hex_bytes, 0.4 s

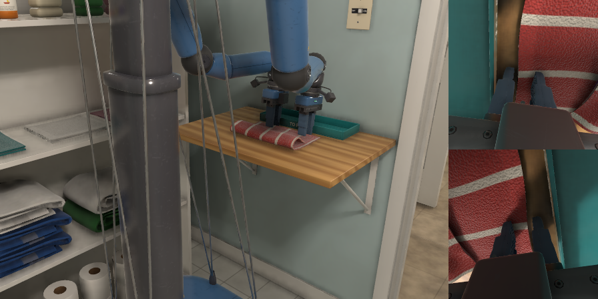R 278 432 1341, -6 100 -6, 70 9 71, 25. L 178 432 1435, -6 100 -6, -70 -8 -71, 25. Base. Camera 447, 0 35 94, 100 -1 0

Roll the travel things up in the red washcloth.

7F57F8802800800800FFF800800800800800800FFF800800800
